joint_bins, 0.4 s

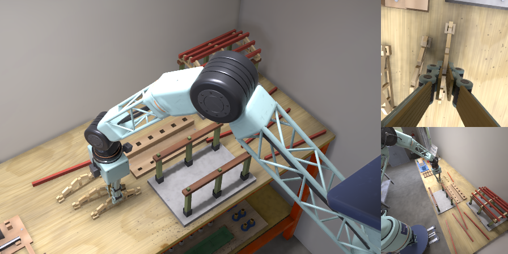R joints -28 44 94 0 41 -61, 765 393 40, 0 0 -100, -100 2 0, 7. Torso joints 118. Base. Camera -61 730 1379, 52 -41 -75, -60 -80 3

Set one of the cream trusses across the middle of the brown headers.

128 122 126 128 136 128 0 128 128 128 128
